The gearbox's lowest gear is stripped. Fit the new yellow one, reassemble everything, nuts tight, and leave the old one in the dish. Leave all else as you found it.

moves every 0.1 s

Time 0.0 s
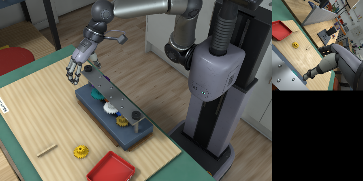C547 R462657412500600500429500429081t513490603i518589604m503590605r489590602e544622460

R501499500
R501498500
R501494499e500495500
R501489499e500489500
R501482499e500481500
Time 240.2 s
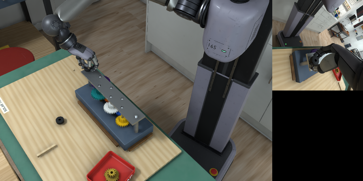C547 R456679444499600501594501466024t512520604i520557605m506557606r492534552e484620500

R501500501499568500500t502511498m499492497r500500498
R502500499499568499500t503511498i500493499m500490497r500500498e526573556
R501500499499568499500t503511498i499492498m500489496r500500498
R501500500499570500500t503512497i499494498m500491497r500500498
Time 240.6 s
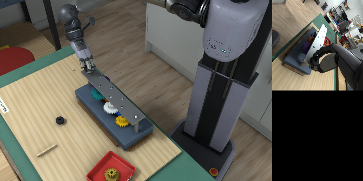C547 R457679444500600501539500408023t512521604i520556605m505557606r492534550e492641520

R501500501500570501500t503513497r500501498
R501500501500570501500
R500500502500569501500e516516511
R501500501500569501500t502512497r500501499
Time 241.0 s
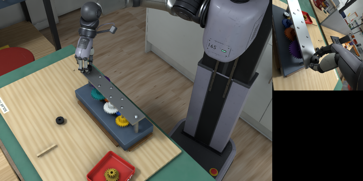C547 R457679444501600501457501410023t513521604i520557605m505557606r492535548e501653527

R501500501500569501500
R501500501500569501500
R501499501500569502500
R502499500500569502500
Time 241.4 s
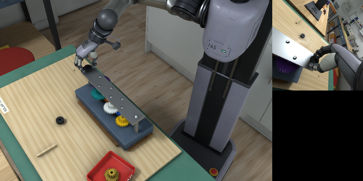C547 R457679444502600500408502461023t514522604i520558605m505557606r492535547e496646524

R502499500501569502500t499511497i499492498r499501499
R501499501501569501500
R501499501502569501500
R502499501502569501500e486452439
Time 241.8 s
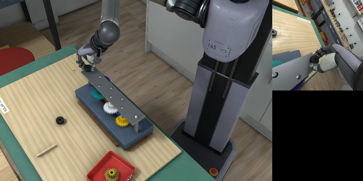C547 R456680444501600499414501551023t513521604i520557605m505556606r491536547e486624507

R502500500501569501500e493458439
R502499500501565501500e500461446
R502498500500545501500
R502498500500523501500i499494499
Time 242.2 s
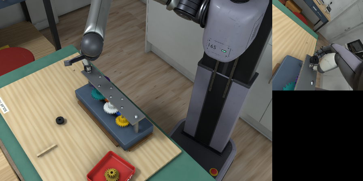C547 R456680444500600500473500596023t513521604i520556605m505556605r491536547e484610488

hold
hold
Rt500512497i499495499m500493497
Rt500509498i499496499m500494498
R502499500500498500500t500503500i500499500m500498500e502495498
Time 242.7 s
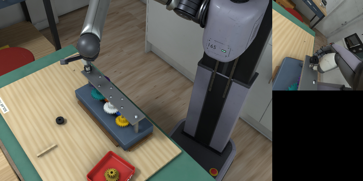C547 R456679444500600500479500598023t513520604i520557605m505556605r491536547e484610487

R502499500500496500500t500499500i500501500m500501500e503492498
R502499500500492500500t500498500i500502500m500502500e504490499
R502499500500485500500t500497500i500503500m500503500
R501499500500467500500t500496500i500504500m500504500
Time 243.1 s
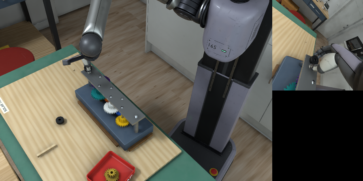C547 R457679444500600500470500595028t513518605i520559605m505558606r491536547e486607487

R501499500500449500500t500497500i500504500m500505500r500499504e505503534
R501499501500438500500r501497505e505517551
R502499501500436500500r501498506
R502499500500448500500r500499505e506537552
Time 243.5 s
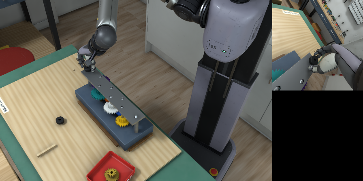C547 R456679445500600500417500556035t513515605i520563605m505563606r492534551e487611502

R502500499501462500500
R501500498501473501500m500500499r500500502
R502500497500477500500
R502500498500478500500r500500501e507584521
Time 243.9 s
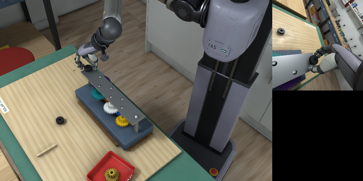C547 R457679444500600500402500518035t513515605i520563605m505563605r492534555e489625515

R501500499500479500500
R501501501500469500500e520565517
R501500501500454500500e528549523
R500500502501442500500
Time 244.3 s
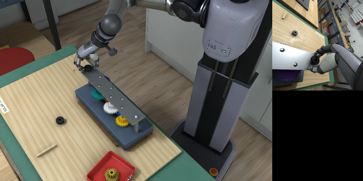C547 R457680443501600499401501489035t513515605i520563605m505563605r491534555e495651521

R499499503501436501500
R499499502500433501500
R500499500499432501500e506508502
R500499499499431501500e494489498
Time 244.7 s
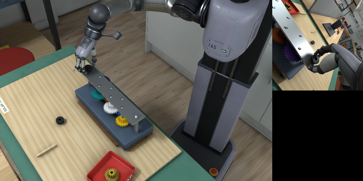C547 R457680445501600501445502416035t513515605i520563605m505563605r491534555e502658526

R500498499499431501500
R500499499499431500500e475457487
R501498499499431500500
R501498498499431500500
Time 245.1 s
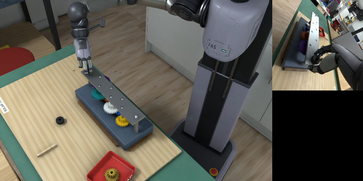C547 R457680445500600501526501403035t513515605i520563605m505563605r491534555e494645522

R500498499499432500500e470426454
R500498499500432500500
R501498497499432499500
R502498496499431499500
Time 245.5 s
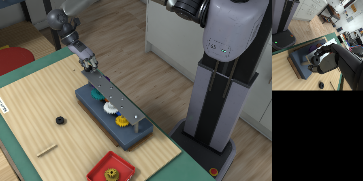C547 R456680445499600501588501453036t513515605i520563605m505563605r491534555e485622504

R502499497499432499500
R502499498500446499500
R502499499500468500500
hold
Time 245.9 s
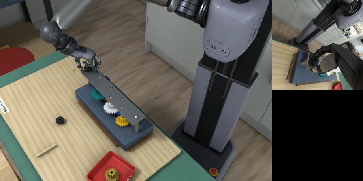C547 R457680444500600500599500515036t513515605i520563605m505563605r491534555e482617488

hold
hold
Rt500501500i500499500
R501499499500502500500t500505500i500495500m500496500
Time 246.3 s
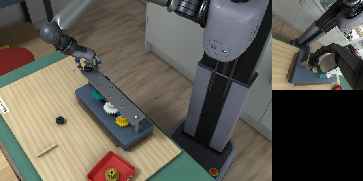C547 R457679444500600500598500521035t513515605i520563605m505563605r491534555e482617488

R501499500500503500500
Rt500505500i500495500m500496500
Rt500505500i500495500m500496500
Rt500499500i500495500m500496500
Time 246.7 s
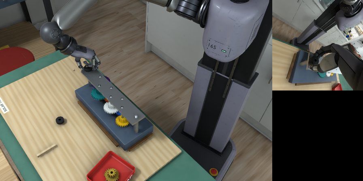C547 R456679444500600500598500519027t513519605i520558605m505559605r491534555e482617488

R501499500500501500500i500500499m500496501
R501499500500506500500t500504499i500498499m501500500
R501499500500514500500t501510498i499496499m500499499r500500499
R501500500500533500500t501514497i499493499m500496498r500500497
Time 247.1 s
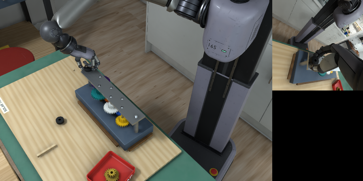C547 R456679444500600500600500508025t512520604i520557605m505557605r491534555e482617489

R501499500500551501500t502510498i499494499
R501499501500563501500
R501499502500567500500i499493498r500500498
R501500501500568499500t503511498m500494498r500500498
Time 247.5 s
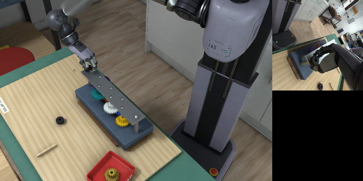C547 R457679444499600501579501439024t511521604i520557605m505558605r491534552e486622506

R502500499499568499500t503512497i499492498m500493497r500500498e526575557
R501501498499568500500i498491498m499491497r500500498
R500500500499570501500i499493498r500501498
R499500500500570501500r500501498
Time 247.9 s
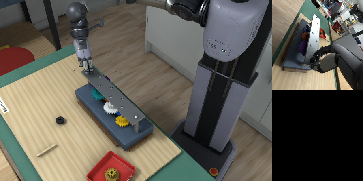C547 R457680444500600501508501400023t512521604i520556605m505558605r491534549e495647523

R499500501500570501500m500493498r500501498
R499500501499569501500
R499500501499569502500e506504505
R500500501500569502500i498492498r500501499
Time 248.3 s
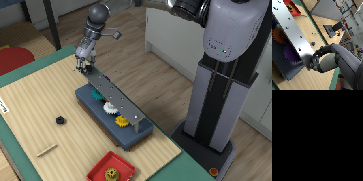C547 R457680444501600501432501427023t513522604i521557605m505558605r491535548e501653528

R500500501500569501500
R500499501500569501500
R501499501500569501500
R501500502501569501500
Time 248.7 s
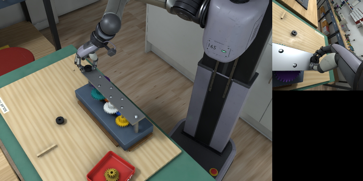C547 R457680443502600499400502501023t514522604i520557605m505558605r491536547e493641521

R501499502502569501500e472426444
R501499502502569501500
R501499502502570501500
R502500501502569501500e493461440
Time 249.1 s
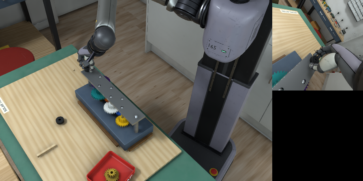C547 R456680444500600499434501575023t514521604i520556605m505557605r491536547e485619501

R503500501502565500500e499465445
R503499501501546500500t499512497
hold
hold
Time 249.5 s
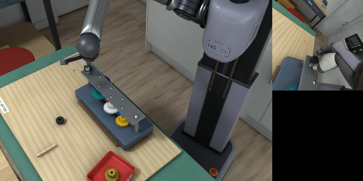C547 R456680444500600500479500598023t514521604i520556605m505557605r491536547e484610487

hold
R503499500501500500500
hold
hold
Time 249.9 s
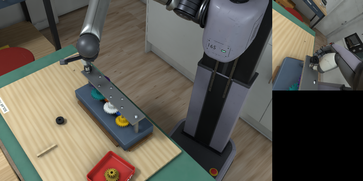C547 R456680444500600500480500598023t513521604i520556605m505557605r491536547e484610487

R503499500500498500500t499509498i499494498m500496498e502495499
R503499500500496500500t500503500i500498500m500498500e503493499
R503499500500491500500t500499500i500501500m500501500e504490500
R503499500501484500500t500498500i500502500m500502500
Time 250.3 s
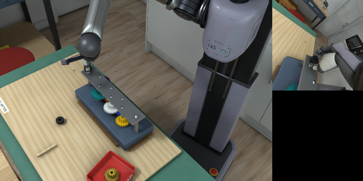C547 R456680444500600500474500596026t514520604i521558606m505558605r491536547e485608486

R502499501501466500500t499497500i500503500m500503500
R502499501501448500500t499496500i500504500m500504500e505502535
R501499501500437499500e505517553
R501499501500436500500t500498500i500503500r500499504
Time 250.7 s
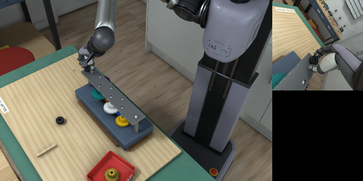C547 R456680444501600500423500564034t513516604i521562606m505562605r491536547e487608496

R501499500500448500500i499502500m500501500r500498505
R502499499500462501500r500498506e506535540
R502500498501473500500t499500500r500499504e504540530
R502500497500477500500r500500503
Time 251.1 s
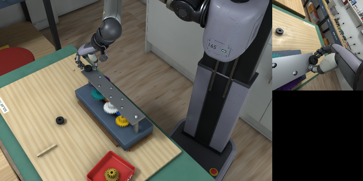C547 R457679444500600500403500525035t513515604i520563606m505563605r491534553e489620512

R502500498500478500500r500500502e507582521
R501501499500478500500
R501501500501469500500e519565516
R501500501501455500500e527549522
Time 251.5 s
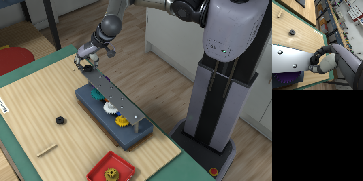C547 R457680443501600500401501489035t512515604i520563606m505563605r491534555e492647519

R501500502501442500500
R500499503500435501500
R499499502500433501500
R499499500499432501500
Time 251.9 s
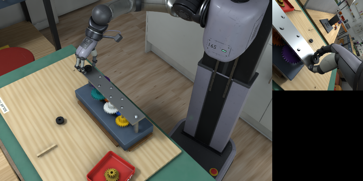C547 R457680444501600501429501429035t512515604i520563606m505563605r491534555e502658526

R500499499499431501500
R500499498499431500500
R500498499499431500500e474457486
R500498499499431500500
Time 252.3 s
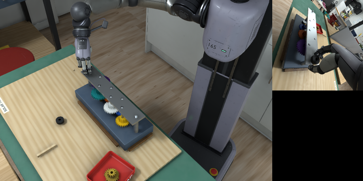C547 R457680445500600501515501401035t512515604i520563606m505563605r491534555e497651524

R501498499499431500500
R501498498499432500500
R500497498499432500500
R501498497499432500500
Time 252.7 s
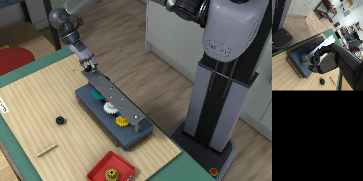C547 R456680445499600501583501444035t512515604i520563606m505563605r491534555e487626510

R502498497499431499500
R502499497500432499500
R502499498500446499500
R502499499500468499500
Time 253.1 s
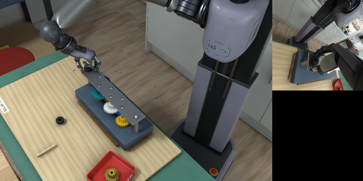C547 R456680444500600500600500510035t512515604i520563606m505563605r491534555e483617489

hold
hold
hold
Rt500501500i500499500m500499500
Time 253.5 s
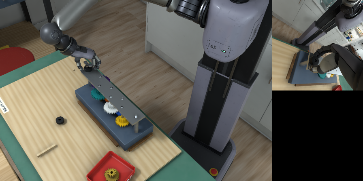C547 R457680444501600500598499521035t512515604i520563606m505563605r491534555e482617487

Rt500505500i500494500m500495500
hold
Rt500505500i500494500m500495500
Rt500499500i500494500m500495500
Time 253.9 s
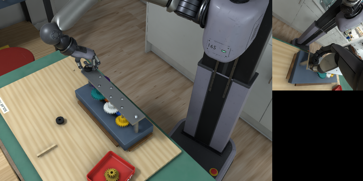C547 R456680444500600500598500521026t512519605i520557606m505558605r491534555e482617487

R501499499i500498500m500495500
Rt501507499i500497499m500498499
R500500499500500501500t502518495i499493497m500495497r500500498
Rt502526492i499488496m500490495
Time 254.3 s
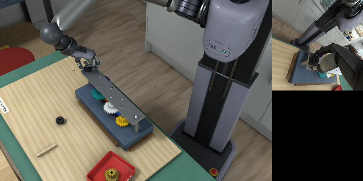C547 R456680444500600500598500521023t513521604i520556605m505557605r491534554e482617487

R501499500500504500500t502525491i498487496m500488495r500500497
R501499500500511500500t502524492i498486496
R501499500500526500500r500500498
R501499500500543501500r500500498e503511534
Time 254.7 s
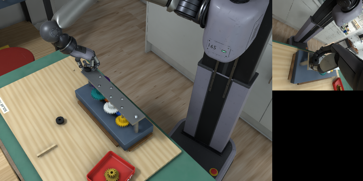C547 R456680444500600500600500502022t512521604i520555605m506557605r491534551e483617489

R501499500500556501500i498487496r500500498
R500499501500563500500
R500499501499565500500r500501498
R501500500499565500500
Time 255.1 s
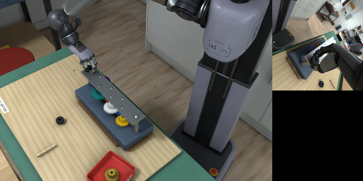C547 R457680444499600501574501433022t511522604i520556605m506558605r491534549e486624508

R501500499499564500500t505523492m498486494r500501498e527571552
R501500499499564500500
R500500500499565500500
R500500500500566501500t505523492m500487495r500501499
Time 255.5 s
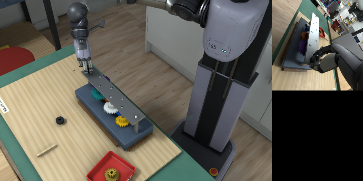C547 R457680444500600501506501400022t512522604i520556605m504557605r491535548e495647523

R500500501500565501500
R500500501500565501500e516515512
R500500501499565501500
R501500501499565501500
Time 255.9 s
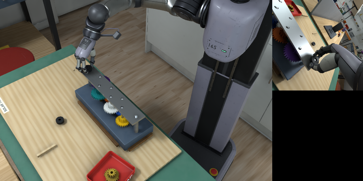C547 R457680444500600501434501425022t514522604i521556606m505557605r491536547e501654528

R501500500500565501500
R501500500500565500500
R501500500500565501500
R501500500500565501500
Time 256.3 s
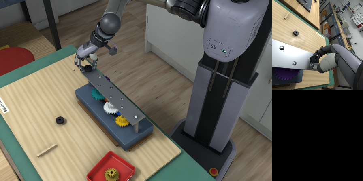C547 R457680444501600500401501484022t514522604i520556606m505557605r491536547e494643522

R501499501501565501500
R501499501501565501500
R501499501501565501500
R501499500500564501500e490460444
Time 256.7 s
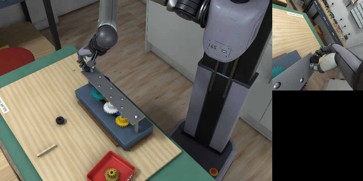C547 R456680444500600500419500559022t512522604i521556605m505557605r491536547e485622504

R502499500500551501500
R502499501500530501500
hold
Rt511523492
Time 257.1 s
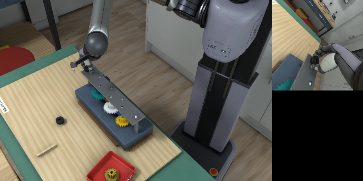C547 R456680444499600500453499588021t507522604i521554605m505557605r491536547e484615493

R503499501
hold
Rt505511497i498494498m500494498e501496499
R503498501t499500500i500501500m500500501
